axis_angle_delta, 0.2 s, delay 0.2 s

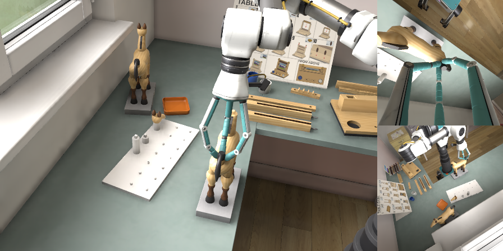R 439 27 932, -1 24 -97, -7 97 24, 5, tips 0 -3 196, 12 5 199, -11 2 199. Base. Camera 366 727 1535, 17 -78 -60, -97 -25 5

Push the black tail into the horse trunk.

position: 0.0 0.0 0.1; rotation: -1.00 -0.04 0.00 13.2; gripper: 1.2; thumb: 0.0 -0.7 0.0; index: 0.5 0.3 0.0; middle: -0.4 0.2 0.0
base: 0.0 0.0 0.0
